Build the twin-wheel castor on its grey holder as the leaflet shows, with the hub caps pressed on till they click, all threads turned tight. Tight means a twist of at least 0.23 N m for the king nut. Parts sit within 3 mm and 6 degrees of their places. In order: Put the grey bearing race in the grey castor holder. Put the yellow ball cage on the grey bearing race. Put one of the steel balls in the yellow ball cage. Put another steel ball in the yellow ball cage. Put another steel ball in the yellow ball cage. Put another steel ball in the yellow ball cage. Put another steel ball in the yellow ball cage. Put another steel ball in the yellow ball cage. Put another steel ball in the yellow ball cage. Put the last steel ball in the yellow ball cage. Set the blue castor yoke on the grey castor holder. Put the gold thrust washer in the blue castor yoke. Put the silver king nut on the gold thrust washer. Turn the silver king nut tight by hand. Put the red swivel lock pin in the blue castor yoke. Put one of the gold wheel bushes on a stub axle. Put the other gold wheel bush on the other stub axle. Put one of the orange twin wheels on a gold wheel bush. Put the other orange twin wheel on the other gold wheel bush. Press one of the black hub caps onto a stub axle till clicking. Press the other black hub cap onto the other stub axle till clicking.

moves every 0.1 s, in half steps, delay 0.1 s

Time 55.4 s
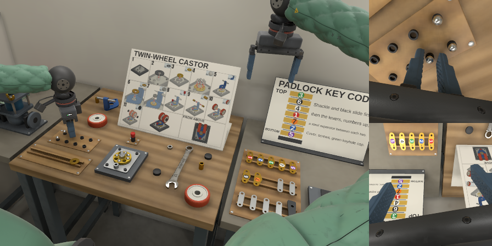C534 R567586448500600500400500508110e622550335 L407660470500600500454500589020e301583403

hold
hold
hold
hold
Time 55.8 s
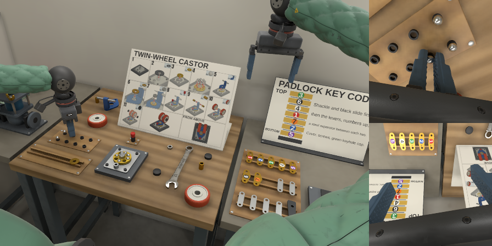C534 R567586448500600500400500508110e622550335 L407660470500600501454499589011e301583403

hold
L501470496
L509444490
L538434467e521474514
L568446442e539474525
L592464426
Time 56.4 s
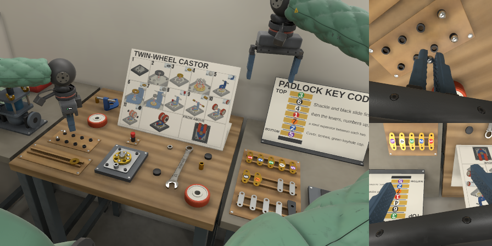C534 R567586448500600500400500508110e622550335 L410652467500600501454499589011e302579403

L597486421498500499500
L600498420e566506539
L599498422e572506541
Re494498515 L597498421e576504538
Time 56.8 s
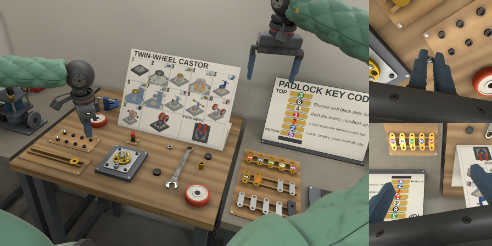C534 R567586448500600500400500508110e622550335 L431648451500600500454500589011e312577409

L593500422e579506537
Re492506514 L574514436
L553518461e554520524
L522524479
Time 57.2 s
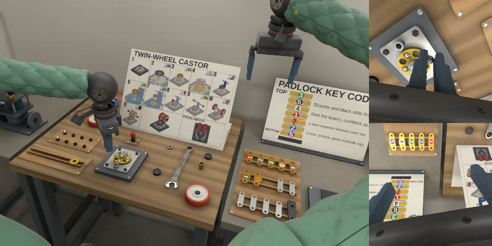C534 R567587448500600500400500508110e621551335 L448649438500600500454500589011e326576416

L503532488
L496514499
hold
hold
